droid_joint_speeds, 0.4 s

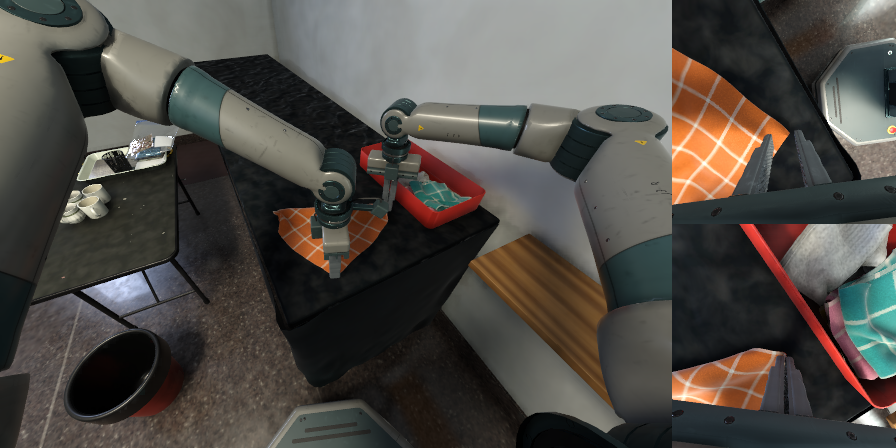R joints 95 35 -100 89 -87 85 -103, 664 -218 37, -2 -5 -100, -38 -92 5, 2. L joints 113 6 -118 115 101 -59 9, 465 -37 37, 2 0 -100, -100 2 -2, 33. Torso joints 547. Base. Head -6 46. Camera 136 -9 523, 69 -7 -72, -10 -100 0

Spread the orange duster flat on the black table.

[0.00, 0.00, 0.00, 0.00, 0.00, 0.00, 0.00, 1.00, -0.04, -0.04, -0.07, -0.01, -0.07, 0.07, 0.04, 0.74, -0.003, 0.000, 0.000, 0.000, 0.00, 0.00]
